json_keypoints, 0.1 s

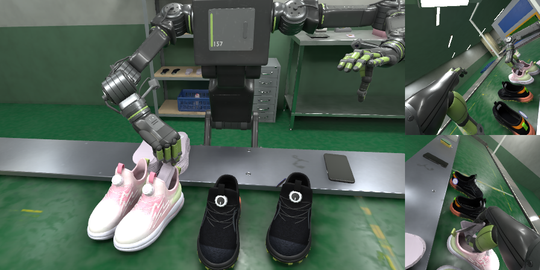R 564 -138 125, -10 3 -100, 40 92 -1, 3, tips 16 33 123, 16 59 124, 7 43 69, -10 41 61, -21 40 55. L 470 307 295, 45 -44 -77, -54 56 -63, 96, tips 15 36 106, 21 -130 107, 4 -130 108, -13 -131 104, -31 -124 84. Camera 1147 40 513, -88 -13 -46, -13 99 -3
{"right": {"points": [575.4, -141.2, 244.3, 559.3, -148.2, 125.0, 568.6, -127.2, 124.8], "thumb": [15.8, 33.2, 123.4], "index": [15.8, 58.8, 124.5], "middle": [6.5, 43.5, 68.6], "ring": [-9.7, 41.3, 61.1], "little": [-21.3, 40.3, 55.4]}, "left": {"points": [416.5, 360.4, 387.9, 439.2, 339.3, 258.3, 501.8, 274.9, 331.6], "thumb": [15.2, 36.1, 106.5], "index": [21.4, -130.0, 107.4], "middle": [4.4, -130.0, 108.3], "ring": [-12.6, -131.2, 104.3], "little": [-30.6, -124.2, 84.5]}}

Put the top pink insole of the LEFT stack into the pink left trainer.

{"right": {"points": [578.8, -143.5, 237.7, 561.7, -150.8, 118.6, 571.3, -128.8, 118.3], "thumb": [15.3, 32.7, 124.0], "index": [15.8, 60.1, 124.6], "middle": [6.5, 43.5, 69.8], "ring": [-9.7, 41.3, 62.1], "little": [-21.2, 39.3, 56.4]}, "left": {"points": [415.4, 360.6, 388.0, 438.2, 339.5, 258.4, 500.7, 275.0, 331.8], "thumb": [15.1, 36.1, 106.5], "index": [21.3, -130.2, 107.3], "middle": [4.5, -130.0, 108.3], "ring": [-12.5, -131.2, 104.3], "little": [-31.0, -125.6, 83.7]}}
